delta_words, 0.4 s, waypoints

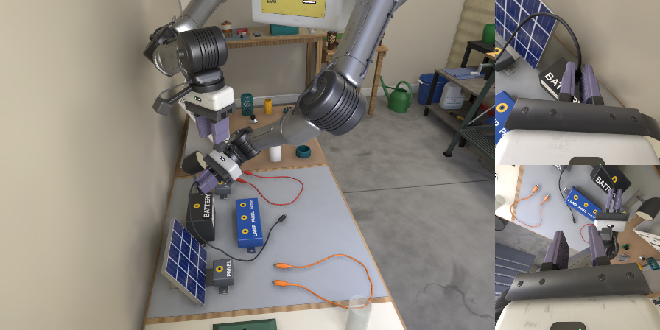R -92 333 608, 0 100 0, -75 0 66, 32. L -155 541 696, -74 40 -55, -65 -17 74, 11. Base. Camera 697, -3 57 82, 100 6 0

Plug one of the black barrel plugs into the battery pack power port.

R right 0 L left 17 down 17 away 4 tipnear 14 cw 6 tipleft 2 close 11 B500500500
